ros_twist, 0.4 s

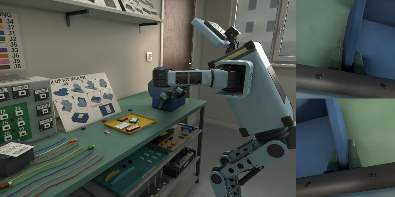R 544 -111 22, 44 1 -90, 3 -100 0, 11. L 540 122 24, 46 1 -89, 3 -100 1, 13. Base. Camera -158 1274 441, 56 -79 -26, -82 -58 0

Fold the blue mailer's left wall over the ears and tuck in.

right_twist: {linear: {x: 0.004, y: -0.003, z: 0.013}, angular: {x: 0.00, y: 0.02, z: -0.01}}
right_gripper: {position: 0.010}
left_twist: {linear: {x: 0.001, y: 0.003, z: 0.023}, angular: {x: -0.01, y: -0.02, z: -0.01}}
left_gripper: {position: 0.010}
cmd_vel: {linear: {x: 0.000, y: 0.000}, angular: {z: 0.000}}
